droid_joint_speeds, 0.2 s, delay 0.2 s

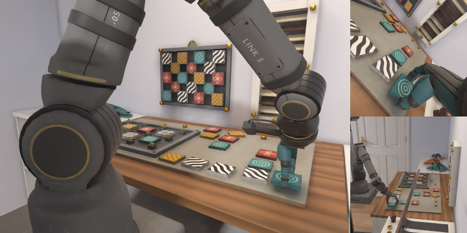R joints 55 13 10 123 58 30 -97, 400 -217 39, 1 0 -100, 100 6 1, 51, tips 13 6 105, 17 70 105, 4 70 105. Torso joints 477. Base. Camera -114 -268 270, 82 53 -21, 54 -84 -1

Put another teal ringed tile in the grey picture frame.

[-0.54, -0.03, 0.22, 0.02, -0.33, -0.44, 0.96, 0.54, 0.000, 0.000, 0.000, 0.000, 0.000, 0.000, 0.000, 0.000, 0.000, 0.000, 0.000, 0.000, 0.00]
